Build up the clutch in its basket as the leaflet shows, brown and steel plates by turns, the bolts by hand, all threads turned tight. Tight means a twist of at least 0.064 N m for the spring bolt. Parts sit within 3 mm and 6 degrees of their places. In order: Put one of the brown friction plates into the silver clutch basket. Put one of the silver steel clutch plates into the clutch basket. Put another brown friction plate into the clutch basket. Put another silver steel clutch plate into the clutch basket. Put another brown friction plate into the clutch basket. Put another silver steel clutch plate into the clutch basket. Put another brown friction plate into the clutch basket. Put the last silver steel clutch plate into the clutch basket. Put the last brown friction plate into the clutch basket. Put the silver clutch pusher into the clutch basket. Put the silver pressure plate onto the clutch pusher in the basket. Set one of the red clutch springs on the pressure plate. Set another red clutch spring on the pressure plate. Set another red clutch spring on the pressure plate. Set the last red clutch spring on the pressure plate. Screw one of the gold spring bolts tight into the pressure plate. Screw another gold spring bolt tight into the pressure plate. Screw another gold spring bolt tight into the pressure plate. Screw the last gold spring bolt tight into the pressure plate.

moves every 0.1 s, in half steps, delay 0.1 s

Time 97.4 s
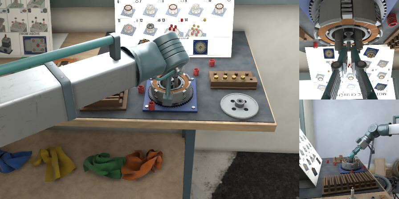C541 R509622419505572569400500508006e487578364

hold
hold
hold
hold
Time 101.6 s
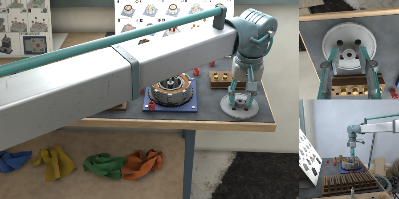C541 R559637403500600500401500512032e538578389

hold
hold
hold
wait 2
R496480502
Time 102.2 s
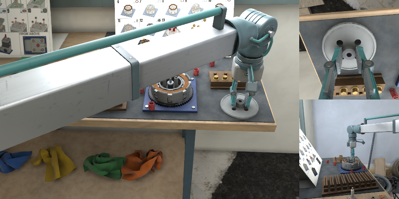C541 R559637403500600500401500512025e538578389

R489460505
R468436512
R446424519
R422422527500498500500
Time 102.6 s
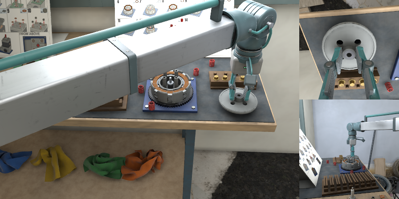C541 R556631404500600500401500512025e537574390

R407424532
R396432534
R389438537500496500500
R385450539
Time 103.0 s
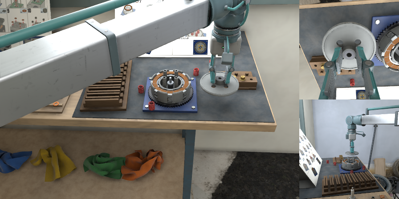C541 R541618409500600500401500511025e523563393

R382460539502496501500
R381474538502496501500
R383486535
R402504528
